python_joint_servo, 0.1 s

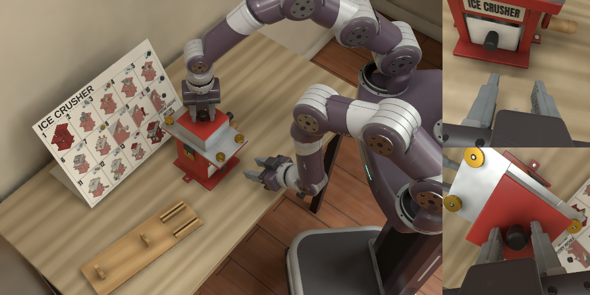R joints -2 51 -6 89 0 47 -88, 536 -173 232, -2 0 -100, 100 1 -2, 38. L joints -38 58 38 97 -6 -68 -1, 397 -101 61, 58 -57 -58, -70 -72 1, 44. Torso joints 826. Base. Camera 546 708 1364, -4 -56 -83, -100 7 0
right.servo_j([-0.036, 0.885, -0.105, 1.558, -0.006, 0.818, -1.543])
right.gripper.move(0.038)
left.servo_j([-0.667, 1.018, 0.657, 1.696, -0.097, -1.182, -0.014])
left.gripper.move(0.044)
torso.move(0.826)
base.move(0.000, 0.000, 0.000)

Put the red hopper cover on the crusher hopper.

right.servo_j([-0.037, 0.882, -0.105, 1.560, -0.006, 0.817, -1.541])
left.servo_j([-0.669, 1.016, 0.658, 1.698, -0.096, -1.184, -0.014])
